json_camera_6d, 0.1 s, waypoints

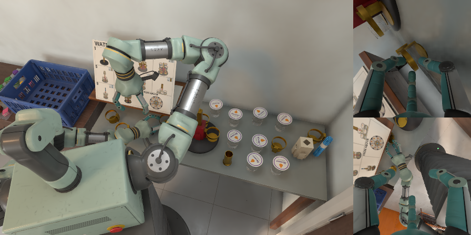R -149 -49 881, 7 58 81, -26 80 -54, 82, tips 0 -49 147, 42 24 147, -43 24 147. L -87 28 1247, 70 -28 65, -25 76 60, 33, tips 0 24 147, 21 -12 146, -21 -12 147. Base. Camera 1859, -7 -57 -82
{"right": {"position": [-0.149, -0.049, 0.881], "rotation": [0.963, 0.172, -0.207, -0.260, 0.798, -0.545], "gripper": 0.082, "thumb": [0.000, -0.049, 0.147], "index": [0.042, 0.024, 0.147], "middle": [-0.043, 0.024, 0.147]}, "left": {"position": [-0.087, 0.028, 1.247], "rotation": [0.668, 0.579, -0.467, -0.246, 0.765, 0.595], "gripper": 0.033, "thumb": [0.000, 0.024, 0.147], "index": [0.021, -0.012, 0.146], "middle": [-0.021, -0.012, 0.147]}, "base": [0.000, 0.000, 0.000]}

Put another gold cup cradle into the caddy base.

{"right": {"position": [-0.149, -0.049, 0.881], "rotation": [0.961, 0.178, -0.211, -0.267, 0.796, -0.544], "gripper": 0.082, "thumb": [0.000, -0.049, 0.147], "index": [0.042, 0.025, 0.147], "middle": [-0.043, 0.025, 0.147]}, "left": {"position": [-0.074, 0.018, 1.253], "rotation": [0.675, 0.574, -0.464, -0.243, 0.767, 0.594], "gripper": 0.033, "thumb": [0.000, 0.024, 0.146], "index": [0.021, -0.013, 0.146], "middle": [-0.021, -0.013, 0.146]}, "base": [0.000, 0.000, 0.000]}
